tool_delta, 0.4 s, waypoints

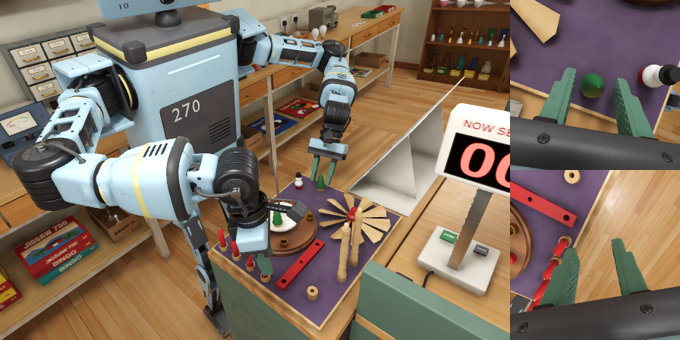R -27 492 389, 14 99 0, -5 1 -100, 35. L 146 613 780, -27 87 -42, -84 0 54, 39. Base. Camera 665, -6 58 81, 99 10 0

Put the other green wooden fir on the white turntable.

R500500500 L496499507500500500461 B500500500
